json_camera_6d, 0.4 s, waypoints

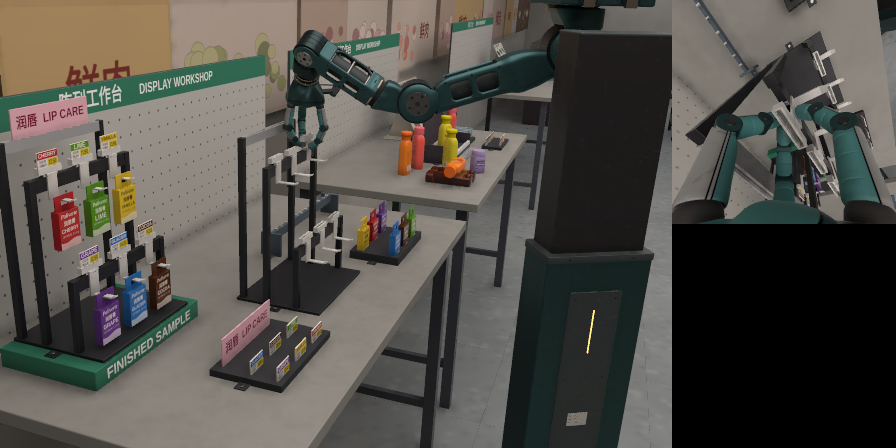R -81 -200 1722, -6 93 35, 15 36 -92, 12, tips 0 -10 148, 20 12 153, -8 5 148. Base. Camera 700, 3 -95 -32
{"arm": {"position": [-0.081, -0.200, 1.722], "rotation": [0.987, 0.006, 0.164, 0.151, 0.358, -0.921], "gripper": 0.012, "thumb": [0.000, -0.010, 0.148], "index": [0.020, 0.012, 0.153], "middle": [-0.008, 0.005, 0.148]}, "base": [0.000, 0.000, 0.000]}

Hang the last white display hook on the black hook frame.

{"arm": {"position": [-0.082, -0.184, 1.727], "rotation": [0.986, 0.009, 0.164, 0.150, 0.366, -0.919], "gripper": 0.000, "thumb": [0.000, -0.009, 0.147], "index": [0.005, 0.003, 0.146], "middle": [-0.004, 0.003, 0.146]}, "base": [0.000, 0.000, 0.000]}
